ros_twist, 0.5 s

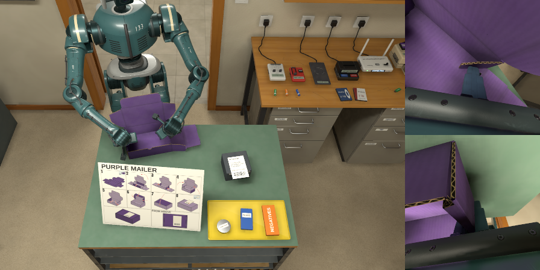R 459 -96 910, -53 3 -85, -1 -100 -3, 9. L 454 89 931, -55 -17 -82, -46 88 13, 0. Base. Camera 1459 14 2269, -57 16 -81, 24 97 2

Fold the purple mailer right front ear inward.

right_twist: {linear: {x: 0.000, y: 0.000, z: 0.000}, angular: {x: 0.00, y: 0.00, z: 0.00}}
right_gripper: {position: 0.005}
left_twist: {linear: {x: -0.003, y: 0.102, z: 0.008}, angular: {x: -0.58, y: -0.40, z: 0.64}}
left_gripper: {position: 0.015}
cmd_vel: {linear: {x: 0.000, y: 0.000}, angular: {z: 0.000}}
